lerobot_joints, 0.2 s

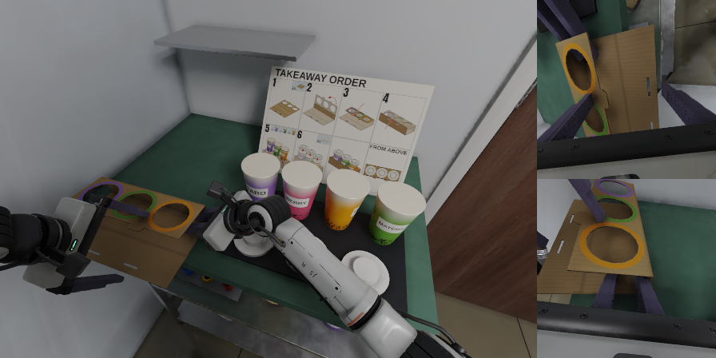R joints 38 -11 -55 71 -134 50 -26, 457 285 18, 18 79 -58, 97 -22 0, 30. L joints 61 105 -89 141 -131 45 -41, 353 375 48, 51 -4 -86, -86 7 -51, 128. Torso joints 335. Base. Head 14 44. Camera 148 18 509, 71 17 -69, 23 -97 0
{"right_j1.pos": 37.5, "right_j2.pos": -11.1, "right_j3.pos": -55.3, "right_j4.pos": 71.0, "right_j5.pos": -134.1, "right_j6.pos": 50.3, "right_j7.pos": -25.7, "right_grip.pos": 23, "left_j1.pos": 61.2, "left_j2.pos": 104.5, "left_j3.pos": -88.5, "left_j4.pos": 140.7, "left_j5.pos": -131.0, "left_j6.pos": 45.1, "left_j7.pos": -41.4, "left_grip.pos": 100, "t1.pos": 334.8, "forward.pos": 0.0, "left.pos": 0.0, "turn_left.pos": 0.0, "pan.pos": 13.6, "tilt.pos": 43.5}

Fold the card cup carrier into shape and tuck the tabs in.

{"right_j1.pos": 37.7, "right_j2.pos": -11.5, "right_j3.pos": -55.8, "right_j4.pos": 68.8, "right_j5.pos": -134.6, "right_j6.pos": 51.0, "right_j7.pos": -25.7, "right_grip.pos": 23, "left_j1.pos": 60.7, "left_j2.pos": 104.4, "left_j3.pos": -94.7, "left_j4.pos": 140.0, "left_j5.pos": -145.2, "left_j6.pos": 38.6, "left_j7.pos": -32.5, "left_grip.pos": 100, "t1.pos": 333.9, "forward.pos": 0.0, "left.pos": 0.0, "turn_left.pos": 0.0, "pan.pos": 13.4, "tilt.pos": 43.4}
